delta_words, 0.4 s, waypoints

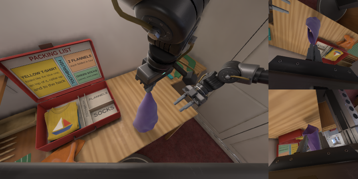R 241 510 283, -72 60 -36, 38 -9 -92, 37. L 52 297 238, -10 99 11, -78 -1 -62, 2. Base. Head 0 52. Camera 686, 0 79 62, 100 0 0

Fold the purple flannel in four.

R left 10 down 2 near 7 tipnear 3 ccw 5 tipleft 8 close 3 L right 3 up 1 away 2 cw 18 open 1 B500500500
